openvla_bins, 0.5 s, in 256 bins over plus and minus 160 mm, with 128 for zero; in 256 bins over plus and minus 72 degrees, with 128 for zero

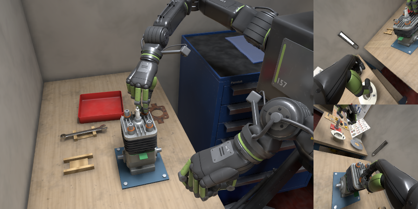R -37 8 863, -7 91 40, -34 35 -87, 4, tips 15 38 124, 24 57 126, 6 57 125, -10 41 57, -22 42 51. L 102 174 574, 0 82 57, 100 1 -1, 18, tips 17 -23 106, 17 -70 108, 6 -44 74, -10 -40 66, -21 -39 60. Base. Camera 706, 0 -82 -57

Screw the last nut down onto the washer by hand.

128 128 128 130 168 154 0 128 128 128 128 128 128 128 128 128 128 130 127 128 128 128 128 128 128 128 128 128 49 128 128 128 128 128 128 128 128 128 128 128 128 128 128 128 128 128 128
